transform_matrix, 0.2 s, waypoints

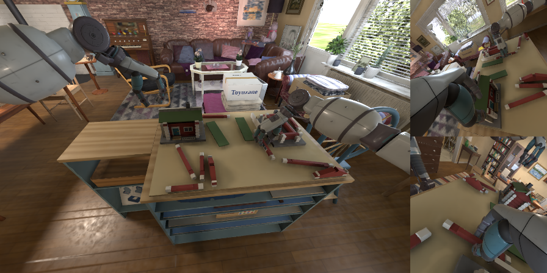R 714 -378 891, 0 0 -100, -3 100 0, 18, tips 21 37 153, 29 76 155, 6 76 155. L 760 149 1139, 0 0 -100, -50 87 0, 31, tips 21 -32 153, 30 -83 155, 6 -83 155. Base. Head -6 42. Camera 213 -9 1416, 74 -8 -67, -11 -99 0
right matrix: -1.000 -0.027 0.000 0.714 -0.027 1.000 -0.002 -0.378 0.000 -0.002 -1.000 0.891; gripper: 0.018; thumb: 0.021 0.037 0.153; index: 0.029 0.076 0.155; middle: 0.006 0.076 0.155
left matrix: -0.866 -0.499 0.000 0.760 -0.499 0.866 0.000 0.149 0.000 0.000 -1.000 1.139; gripper: 0.031; thumb: 0.021 -0.032 0.153; index: 0.030 -0.083 0.155; middle: 0.006 -0.083 0.155
base: 0.000 0.000 0.000
head: -0.106 0.735

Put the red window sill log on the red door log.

right matrix: -1.000 -0.026 0.000 0.714 -0.026 1.000 -0.002 -0.377 0.000 -0.002 -1.000 0.901; gripper: 0.001; thumb: 0.023 0.051 0.149; index: 0.029 0.070 0.152; middle: 0.006 0.071 0.153
